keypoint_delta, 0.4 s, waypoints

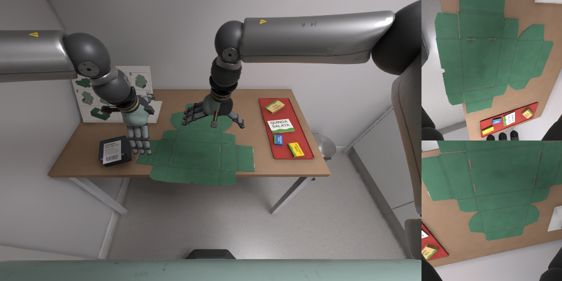R 10 464 435, -12 98 15, -99 -13 7, 126, tips 0 -102 125, 23 102 129, 0 102 129, -23 102 129. L -218 455 422, 2 94 35, 7 -35 94, 126, tips 0 102 125, 23 -102 129, 0 -102 129, -23 -102 129. Base. Head 0 52. Camera 1537, 0 79 61, 100 0 0

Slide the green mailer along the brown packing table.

R500605500t500500500i500500500m500500500r500500500 L500606500t500501500i500500500m500500500r500500500 B500500500
